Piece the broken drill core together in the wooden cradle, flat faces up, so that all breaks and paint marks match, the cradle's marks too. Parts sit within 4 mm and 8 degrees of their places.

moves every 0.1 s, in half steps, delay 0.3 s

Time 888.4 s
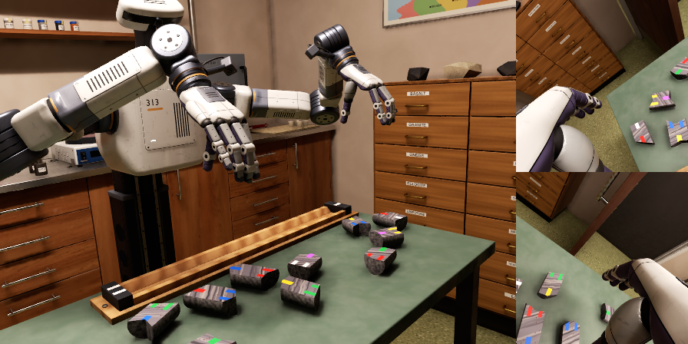C512 R486531418500600500567500426096t515488623i521606624m504606625r487607622l472604602e394516423 L564523506500600500433500574096t515512623i521394624m504394625r487393622l472396602e554520594

hold
B500503506
B500510521
B500518539
B501523549
B501523547
B501517534
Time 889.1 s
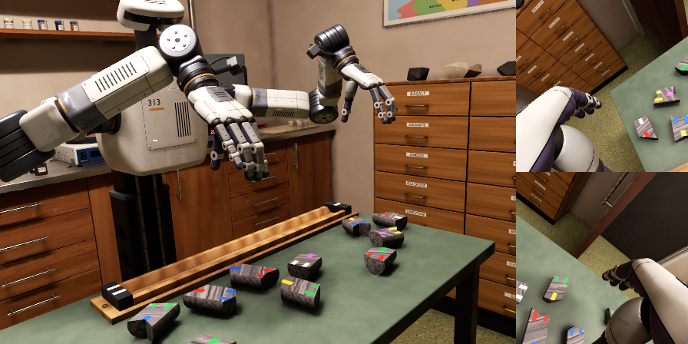C512 R495531423500600500571500430096t515488623i521606624m504606625r487607622l472604602e404516424 L568523516500600500429500570096t515512623i521394624m504394625r487393622l472396602e554520604

hold
hold
hold
hold
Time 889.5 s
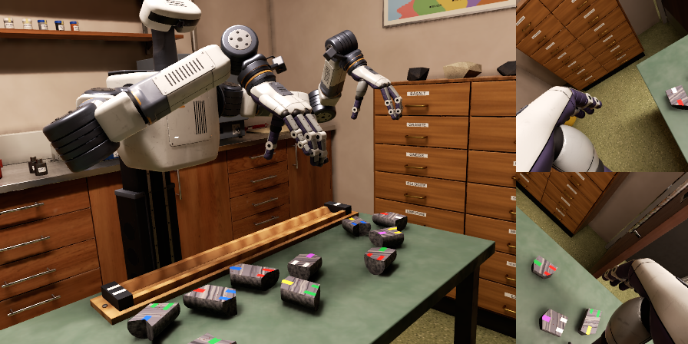C512 R516531439499600499578500438096t515488623i521606624m504606625r487607622l472604602e424516428 L579524538500600499422500562096t515512623i521394624m504394625r487393622l472396602e554520623

hold
hold
hold
hold
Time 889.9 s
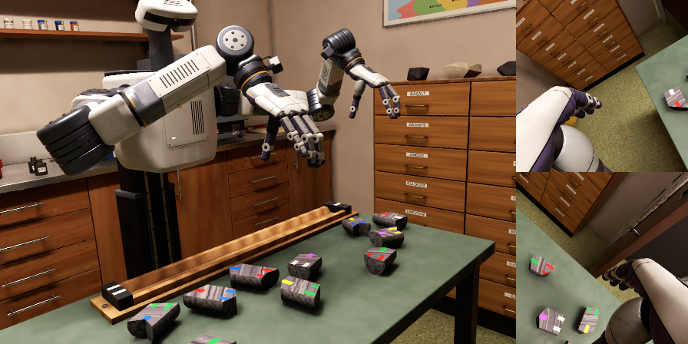C512 R514531437500600500578500437096t515488623i521606624m504606625r487607622l472604602e422516428 L578523536500600500422500563096t515512623i521394624m504394625r487393622l472396602e554520621

hold
hold
hold
hold
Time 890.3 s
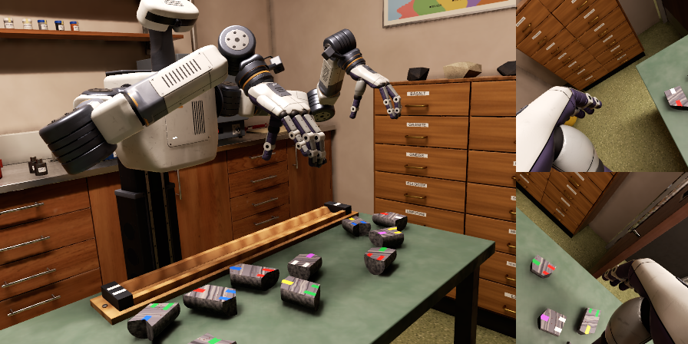C512 R514531437500600500578500437096t515488623i521606624m504606625r487607622l472604602e422516428 L578523536500600500422500563096t515512623i521394624m504394625r487393622l472396602e554520621

Rr500497501
Ri501500500m501500500r500476499l501488505
Ri502500500m502500500r501442481l504457504
Ri502500500r502440455l507437481
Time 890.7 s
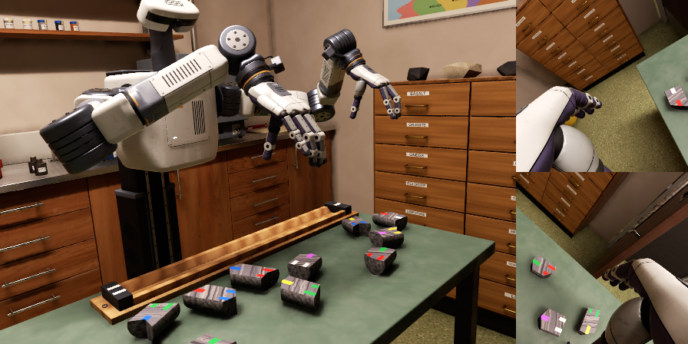C512 R514531437500600500578500437096t515488623i521606624m504606625r487606622l472604602e422516428 L578523536500600500422500563096t515512623i521394624m504394625r487393622l472396602e554520622

Rr503462450l506450456
Rr501489464l503478459
Rr501499486l501498475
Rr500500495l500500494
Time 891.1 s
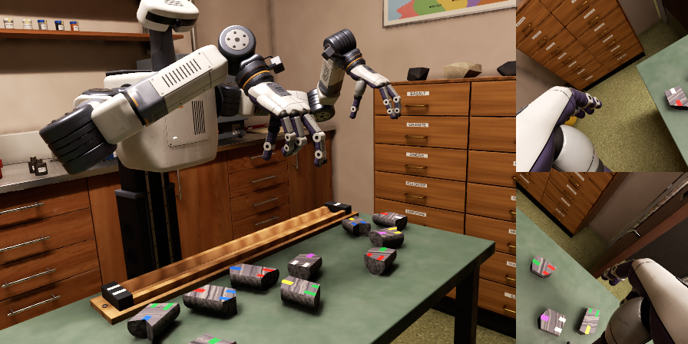C512 R514531437500600500578500437096t515488623i523606624m506606625r489541582l478541586e422516428 L578523536500600500422500563096t515512623i521394624m504394625r487393622l472396602e554520621

Rt500508501i501489501m500492500r500500498l500501495 L500500503
Rt500512501i501485501m500488500 L499500508
Rt500513501i500487500m500488500 L497500525
Rt500512500i500490500m500488500 L493500558
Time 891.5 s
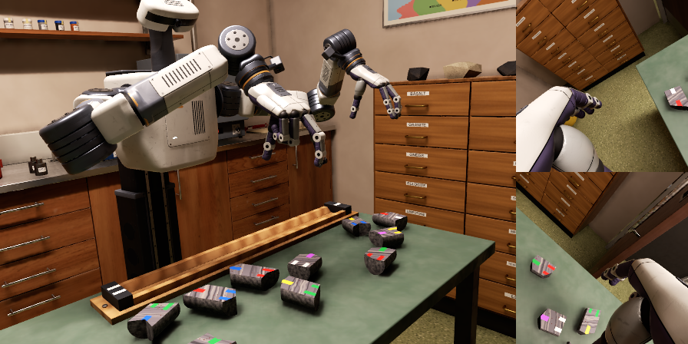C512 R514531437500600500578500437096t515489623i523603625m506605625r490540567l479538562e422516428 L578523536500600500422500563096t515512623i521394624m504394625r487393622l472396602e554520622

Rt500506500i500495500m500490500 L488500593
Rt500506500i500496500m500495500 L485498624
Rt500503500i500499500m501500500 L482500639
Rt500514500i499493500m500495499r500501498l501500499 L481500642
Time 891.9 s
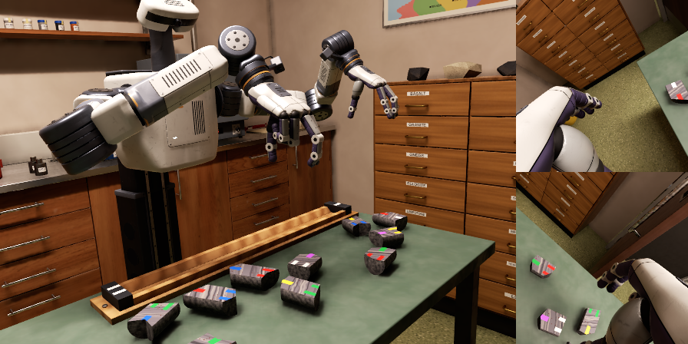C512 R514531437500600500578500437068t515505624i524587625m506589625r490540566l478539559e422516428 L577523546500600500422500563096t515512623i521394624m504394625r487393622l472396602e551519632

Rt500502500i500498500m500499500r500501500l501500500 L482500639
Rt500499500i500501500m500498500 L483498625e354394622
Rr500500501 L485496605e372416584
Ri500502500 L492498569
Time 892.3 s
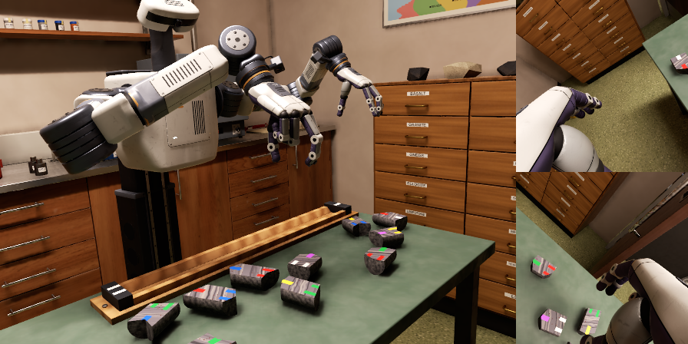C512 R514531437500600500578500437054t515514625i523582625m506584625r490540565l479539559e422516428 L573524572500600500422500563096t515512623i521394624m504394625r487393622l472396602e530506661

L498500538
hold
hold
hold
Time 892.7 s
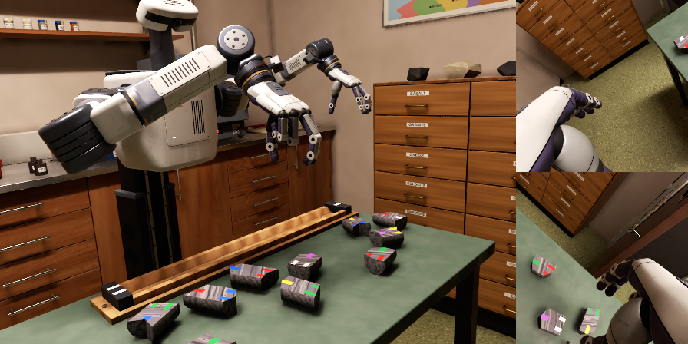C512 R514531437500600500578500437061t515509624i524585625m506585625r490540566l479539559e422516428 L571523587500600500422500563096t515512623i521394624m504394625r487393622l472396602e512495672

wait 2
R503502503502500499500
R509504511506498498500
R515508521512496496500
R519512533518496493500e503500500
